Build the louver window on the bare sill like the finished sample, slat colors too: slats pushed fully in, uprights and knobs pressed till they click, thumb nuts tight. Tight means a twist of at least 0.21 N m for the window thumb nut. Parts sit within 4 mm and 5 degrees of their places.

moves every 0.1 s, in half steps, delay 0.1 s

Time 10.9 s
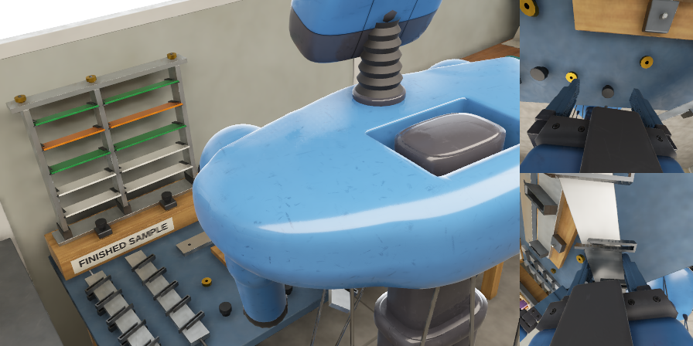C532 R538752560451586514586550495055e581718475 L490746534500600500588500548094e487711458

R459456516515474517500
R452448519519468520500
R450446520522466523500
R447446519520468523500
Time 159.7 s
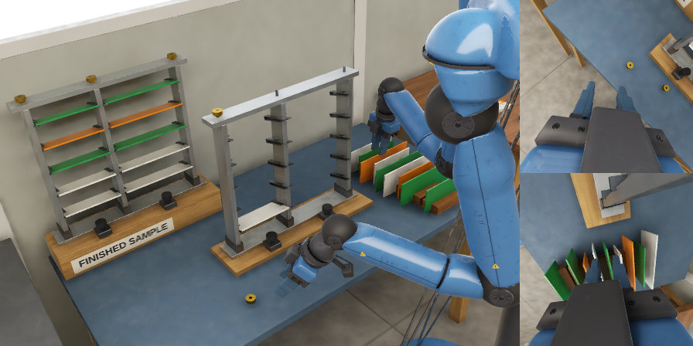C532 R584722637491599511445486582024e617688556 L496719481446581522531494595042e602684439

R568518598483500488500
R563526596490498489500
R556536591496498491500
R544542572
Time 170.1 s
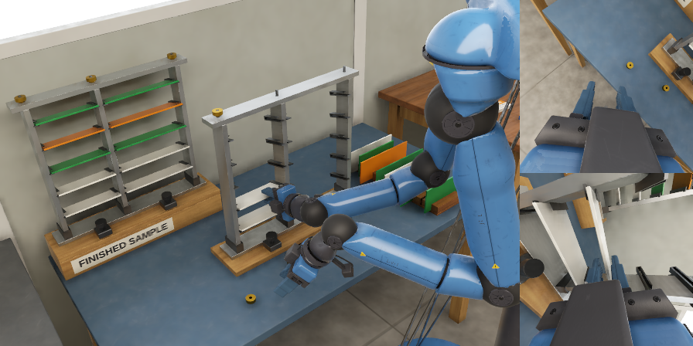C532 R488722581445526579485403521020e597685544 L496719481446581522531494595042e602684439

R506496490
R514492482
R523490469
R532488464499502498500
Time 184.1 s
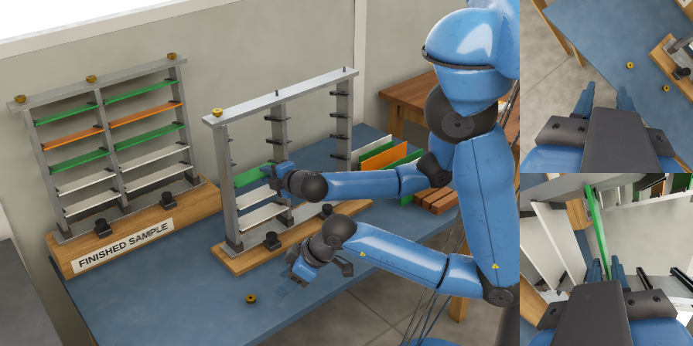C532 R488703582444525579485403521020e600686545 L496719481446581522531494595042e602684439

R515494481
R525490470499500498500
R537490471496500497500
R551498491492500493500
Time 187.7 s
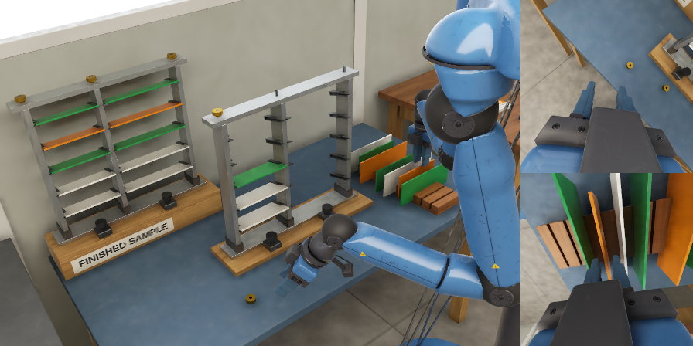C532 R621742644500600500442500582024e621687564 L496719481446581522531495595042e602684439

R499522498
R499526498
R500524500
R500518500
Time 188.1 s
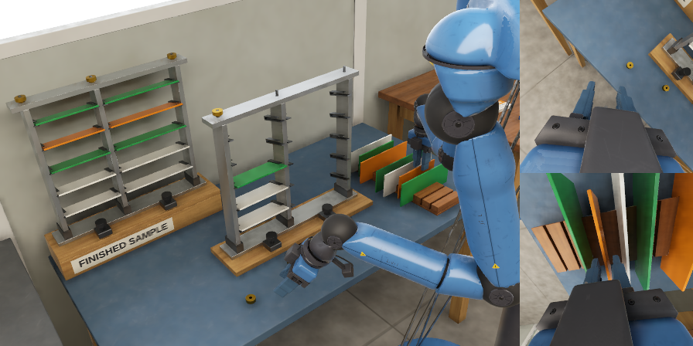C532 R621746644500600500442500582024e621687564 L496719481446581522531494595042e602684439

R500512500
hold
hold
R500500500500498500476
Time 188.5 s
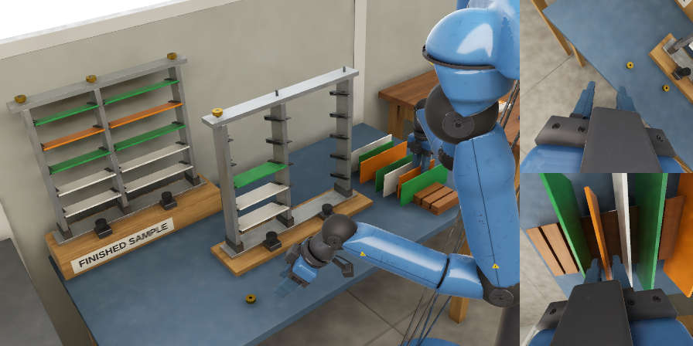C532 R621749644500600500442500582024e621687564 L496719481446581522531494595042e602684439

hold
hold
hold
hold
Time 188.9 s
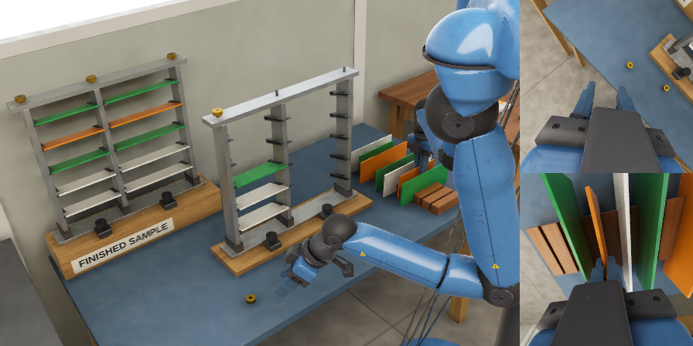C532 R621749643500600500442500581005e621687564 L496719481446581522531494595042e602684439

hold
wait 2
R500488500
R500474500
R500454500
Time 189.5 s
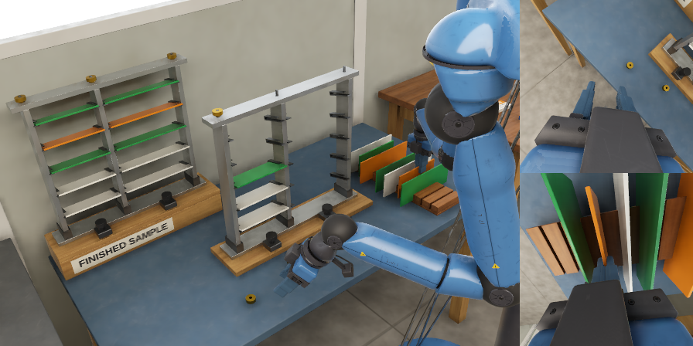C532 R621749643500600500442500581004e621687564 L496719481446581522531494595042e602684439

R497438499
R484434490504500503500
R464436477508500503500
R441438462512502505500
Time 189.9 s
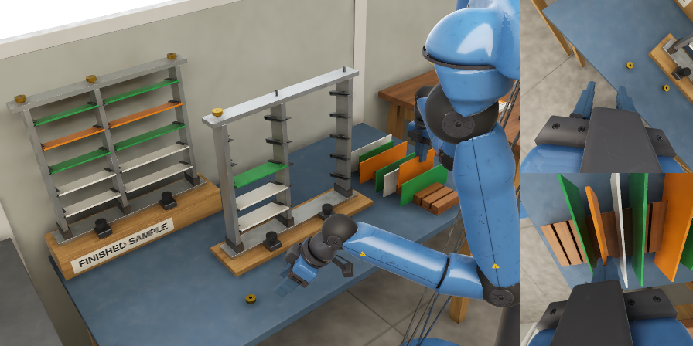C532 R620738643500600501442499581004e620687562 L496719481446581522531495595042e602684439

R423440451515502508500
R415444446520502508500
R413446445520502510500
R410450444521502512500
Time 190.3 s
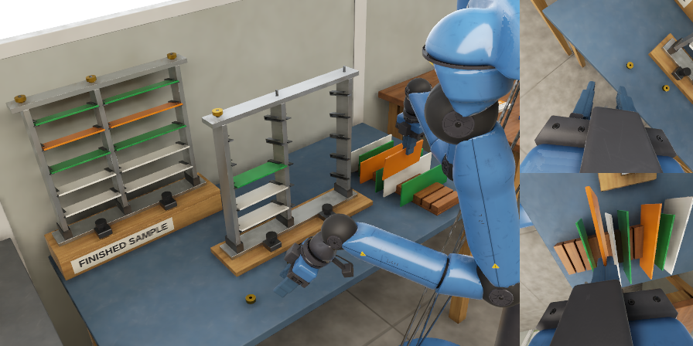C532 R606724635496599512443488581004e620688550 L496719481446581522531495595042e602684439

R410452444521500512500
R411452441520500513500
R410452439520500513500
R409454438520500514500
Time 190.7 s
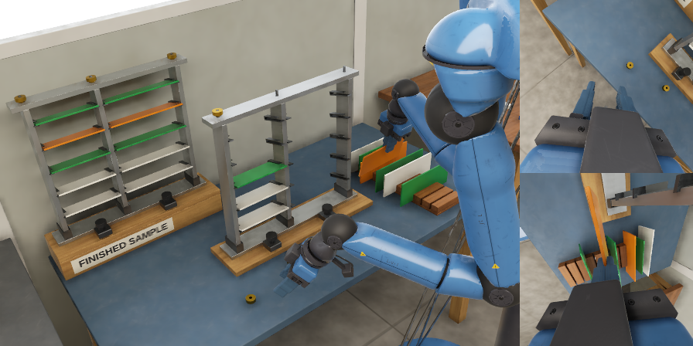C532 R586713622489595528445470578004e625688538 L496719481446581522531495595042e602684439

R411454437520498514500
R412454434521496516500
R412456434522494518500
R413458431520494519500
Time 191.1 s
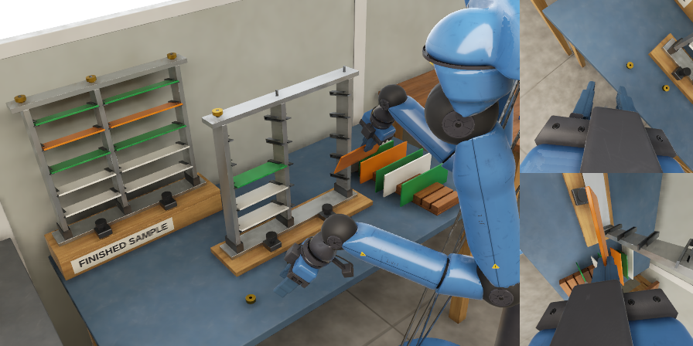C532 R567702608480588543449453572004e634687537 L496719481446581522531495595042e602684439

R414458429521492521500
R413460427521492521500
R412460425522492523500
R411460423523492524500
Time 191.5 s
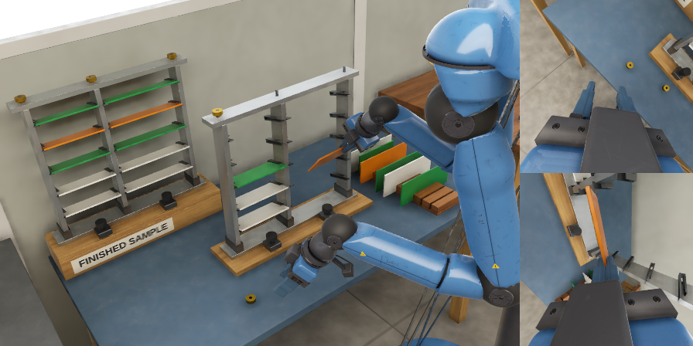C532 R548693593466576556454435560004e635687544 L496719481446581522531495595042e602684439

R413462422524494526500
R411462423525494528500
R412462425528494529500
R416464430527494527500
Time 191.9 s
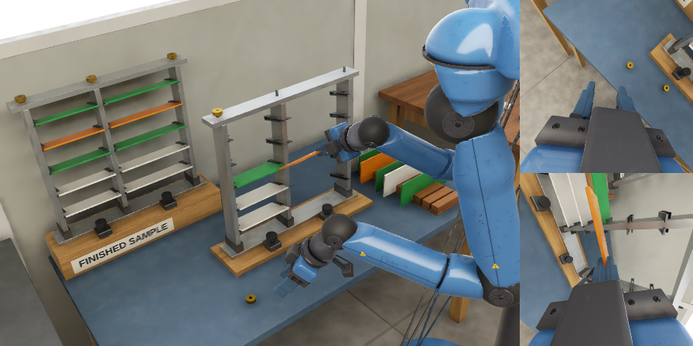C532 R526683574449553567467416542004e626688548 L496719481446581522531495595042e602684439

R423466438526494525500
R432476457519496520500
R446488480513496514500
R461500506508498507500
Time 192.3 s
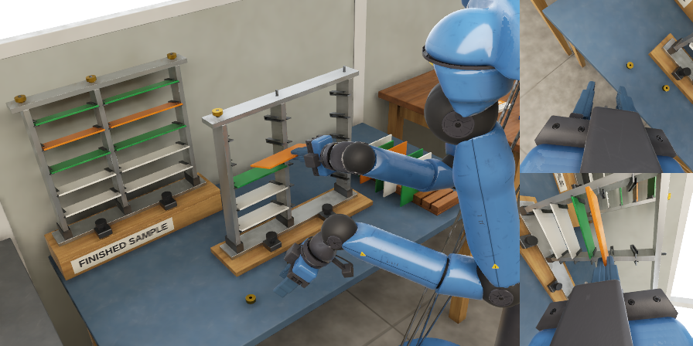C532 R509676560439530574483405525004e614688544 L496719481446581522531494595042e602684439

R472508525
R484508521
R494504510
hold
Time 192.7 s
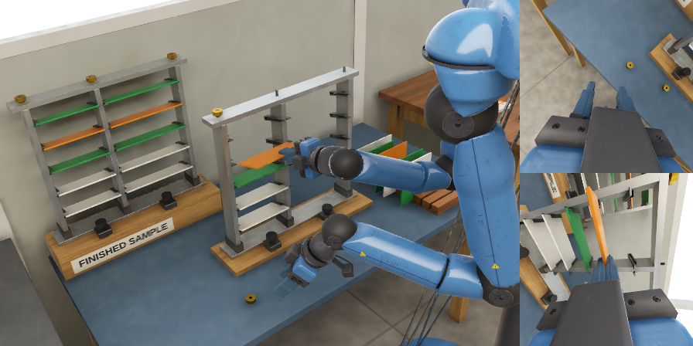C532 R502677563438526574485403521004e610688544 L496719481446581522531494595042e602684439

R500498500
hold
hold
R497500504501500502500
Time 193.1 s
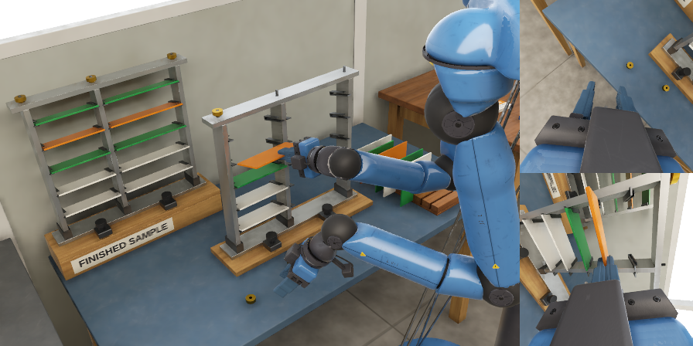C532 R502677564438526574485403521004e610688544 L496719481446581522531494595042e602684439

R494500505
R491502509
R491502513
R493502512
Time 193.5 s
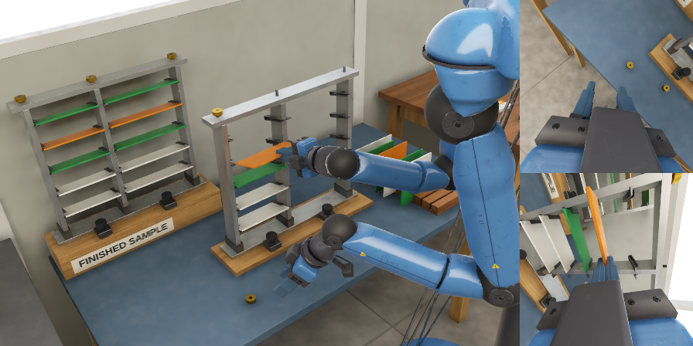C532 R500678565438525574486403521004e610688544 L496719481446581522531494595042e602684439

R495504509
R496504511
R497504513
R495506513
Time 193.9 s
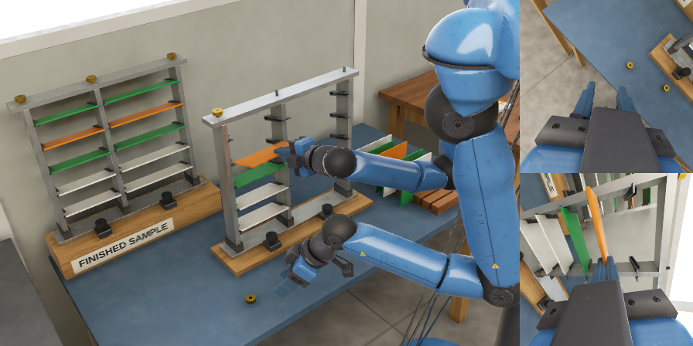C532 R499679568438525574486403521004e609688544 L496719481446581522531494595042e602684439

R489508514500502500500
R484508517502504499500
R478508520501508497500
R476508523501508497500
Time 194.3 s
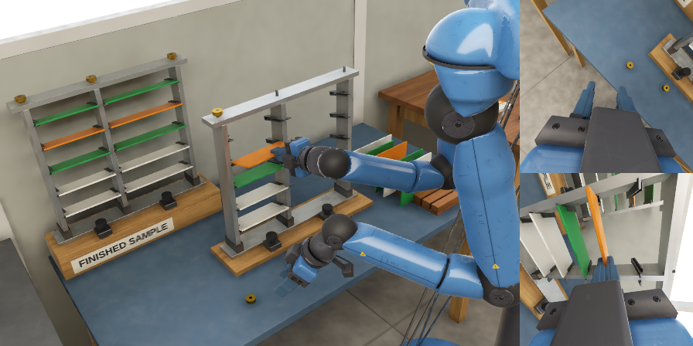C532 R497680571439525575486403521004e608687544 L496719481446581522531494595042e602684439

R475508526501506497500
R477508527502504499500
R481508525500502500500
R485506523
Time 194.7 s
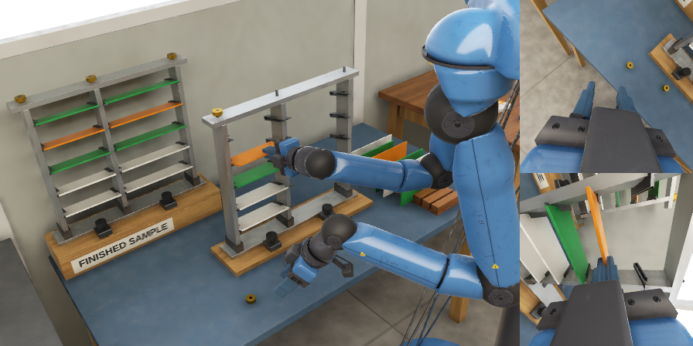C532 R490683577443525578485403520004e601686544 L496719481446581522531494595042e602684439

R488504517
R490504512
R493502508
R496500506
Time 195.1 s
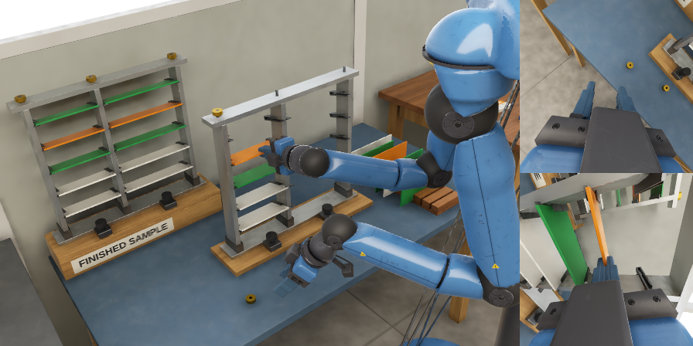C532 R488684581443526578485403521004e599686544 L496719481446581522531494595042e602684439

R497500504
hold
hold
R499500503500500500516
hold
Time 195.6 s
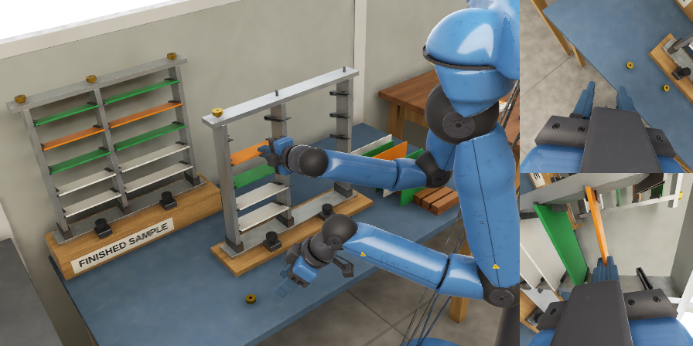C532 R488684581444526579485403521004e598686544 L496719481446581522531494595042e602684439

hold
hold
hold
hold
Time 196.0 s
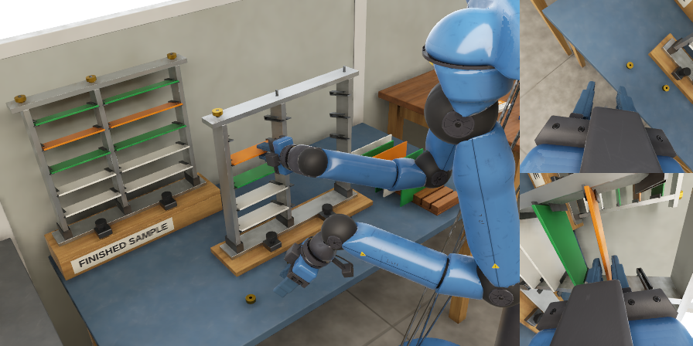C532 R487684582444526579485403521020e598685544 L496719481446581522531494595042e602684439

hold
R507496492
R515494481
R523488469
R531480463
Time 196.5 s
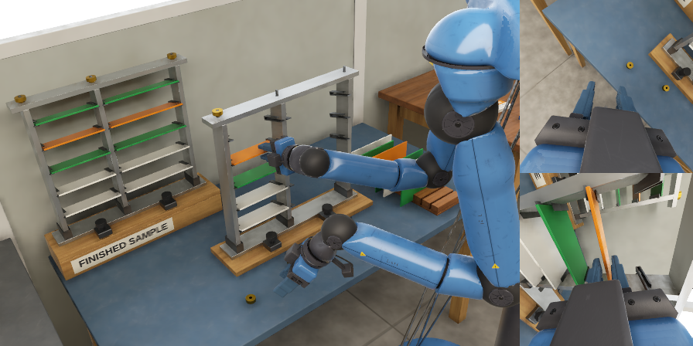C532 R489684580444526579485403521020e599686544 L496719481446581522531494595042e602684439

R537462471499502498500
R539442490496504495500
R545422509492506493500
R549410527490508489500
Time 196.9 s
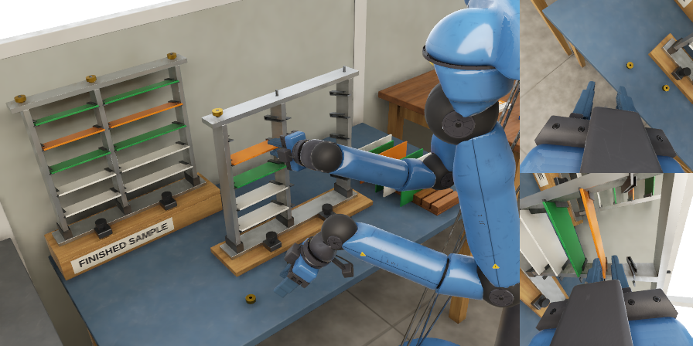C532 R497675574445528579484404523020e602686543 L496719481446581522531494595042e602684439

R552410543488506488500
R556414555487504486500
R557420566488502488500
R555428576488502490504
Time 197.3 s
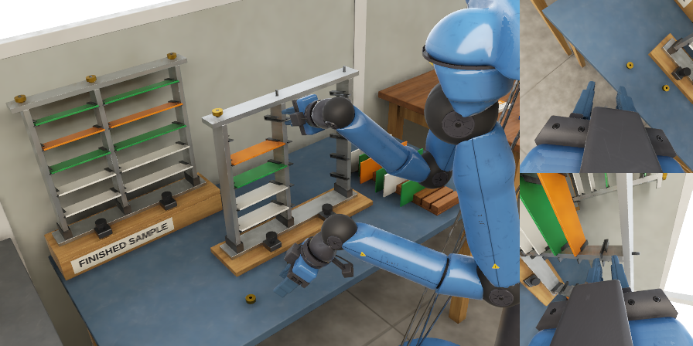C532 R508656582451540578477408532020e597685544 L496719481446581522531494595042e602684439

R550438584489502492500
R546448593492502493500
R543458601494502492500
R540466605496504493500
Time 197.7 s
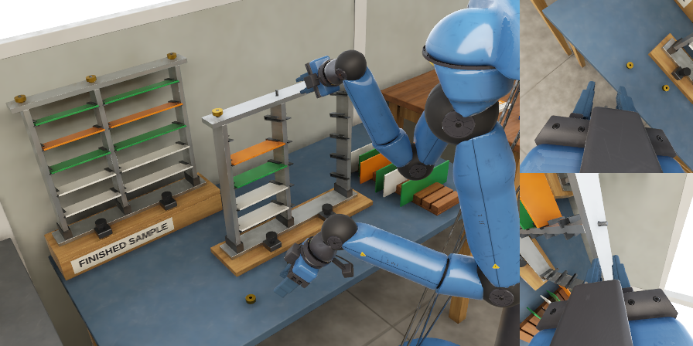C532 R519643598454548574471412539023e587682552 L496719481446581522531494595042e602684439

R540478609496504493500
R540490609496504491500
R543498610495504489500
R544508608493504490500
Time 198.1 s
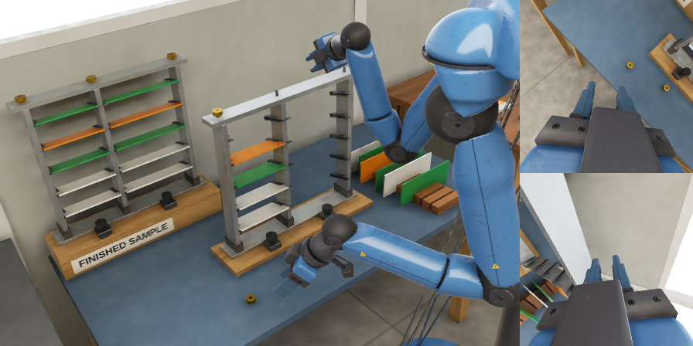C532 R529637625459555573466416543024e582678567 L496719481446581522531494595042e602684439

R545520605490504489500
R548530601488502488500
R553542594484502490500
R555552589481500489500
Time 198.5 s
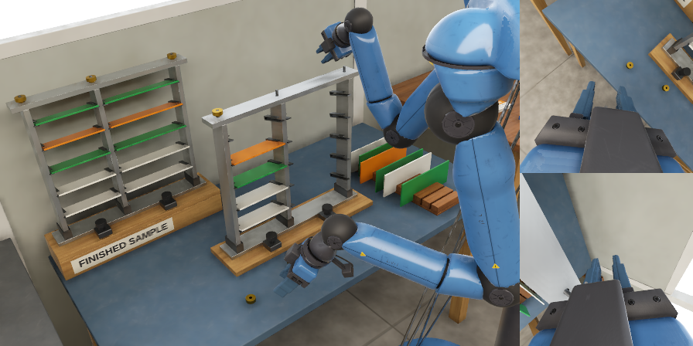C532 R539641649466564569460423550024e586674581 L496719481446581522531494595042e602684439

R558562581479500488500
R560570573479500488500
R562578563476498487500
R562582554474498488500
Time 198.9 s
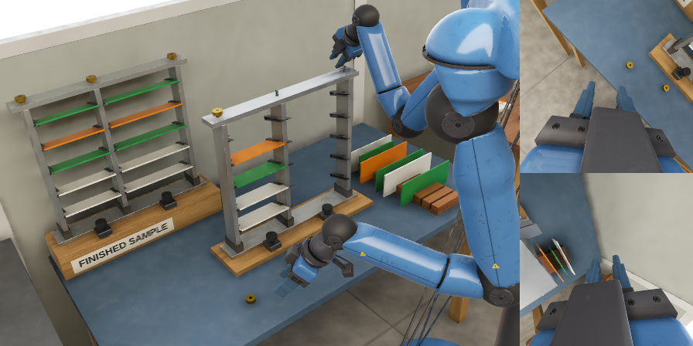C532 R552655667472577558454436562024e594673591 L496719481446581522531494595042e602684439

R564588544474498488500
R564594535471498487500
R562598527471498485500
R562598523472498485500
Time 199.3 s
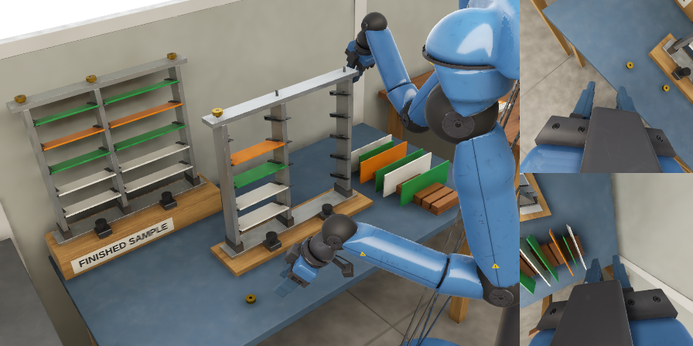C532 R566675678479589539447456572024e602672596 L496719481446581522531494595042e602684439

R560600517473498486500
R559600511473500486500
R559602507475502485500
R555604507478500486500
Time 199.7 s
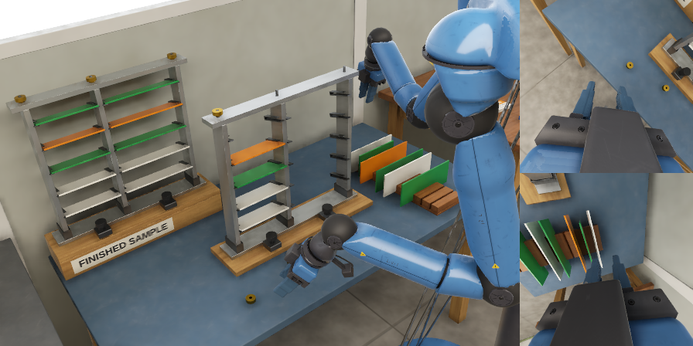C532 R580698682489598519443478579024e606671599 L496719481446581522531494595042e602684439

R548608503481500489500
R541608502484502490500
R530604501489500492500
R516596501496500495500
